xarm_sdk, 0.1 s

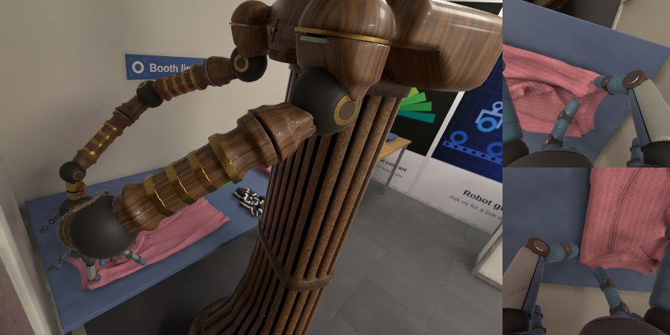R 684 -291 879, 0 6 -100, 14 99 6, 42, tips 0 -31 179, 145 0 158, 0 31 179, -145 0 158. L 594 -95 875, -1 -6 -100, 6 100 -6, 42, tips 0 31 179, 146 0 157, 0 -30 179, -146 0 157. Base. Camera 371 646 1703, -33 -82 -47, -95 29 14
right.set_servo_cartesian([683.5, -290.5, 879.1, 176.6, -0.4, 171.8])
right.set_gripper_position(182)
right.move_thumb(0.0, -30.7, 178.5)
right.move_index(145.5, 0.0, 157.8)
right.move_middle(0.1, 30.8, 178.8)
right.move_ring(-145.3, 0.0, 158.0)
left.set_servo_cartesian([594.1, -95.1, 875.1, -176.7, -0.1, 176.3])
left.set_gripper_position(182)
left.move_thumb(0.0, 31.0, 178.6)
left.move_index(145.7, 0.0, 157.4)
left.move_middle(0.0, -30.5, 178.8)
left.move_ring(-145.9, 0.0, 157.3)
base.move(0.0, 0.0, 0.0)

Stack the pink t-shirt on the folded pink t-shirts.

right.set_servo_cartesian([689.1, -282.8, 861.6, 176.1, -0.2, 172.6])
right.set_gripper_position(183)
right.move_thumb(0.0, -30.9, 178.6)
right.move_index(146.5, 0.0, 156.8)
right.move_middle(0.1, 30.9, 179.1)
right.move_ring(-146.3, 0.0, 157.0)
left.set_servo_cartesian([601.7, -87.1, 862.2, -176.2, -0.1, 173.0])
left.set_gripper_position(185)
left.move_thumb(0.0, 31.2, 178.7)
left.move_index(145.9, 0.0, 157.2)
left.move_middle(0.0, -31.0, 178.7)
left.move_ring(-146.1, 0.0, 157.0)
base.move(0.0, 0.1, 0.0)
